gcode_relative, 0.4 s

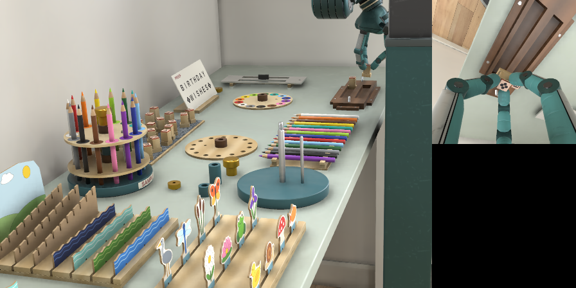R 15 -346 81, 14 -1 -99, 99 -4 14, 16, tips 0 -15 151, 15 9 152, -14 8 152. Base. Camera -179 1640 515, 30 -90 -31, -95 -29 -6

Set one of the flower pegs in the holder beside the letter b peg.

G91 G1 X-0.5 Y0.0 Z-24.3 A0.2 B0.1 C-0.4 S1.7
